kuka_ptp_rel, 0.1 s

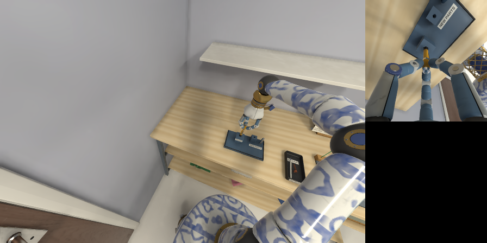R joints 30 44 60 84 -38 74 -152, 567 64 151, 0 0 -100, -99 -10 0, 12, tips 0 -14 147, 12 7 148, -12 7 147. Torso joints 452. Base. Camera 12 183 694, 61 28 -74, 41 -91 0

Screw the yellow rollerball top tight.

PTP_REL {A1 -0.97, A2 -0.97, A3 -1.93, A4 0.05, A5 1.30, A6 -0.64, A7 11.93}
GRIP(0.0)
SET_thumb({thumb_x 0.0, thumb_y 0.8, thumb_z -1.5})
SET_index({index_x -2.4, index_y -1.3, index_z -3.3})
SET_middle({middle_x 2.5, middle_y -1.9, middle_z -3.1})
